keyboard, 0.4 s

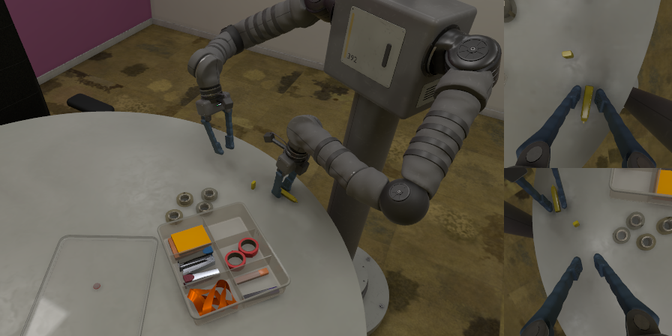R -43 813 1040, 23 94 -25, -73 0 -68, 25. L 137 900 957, -14 98 14, 70 0 71, 29. Camera 916, 3 65 76, 100 -5 0

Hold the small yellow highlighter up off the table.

L> x7
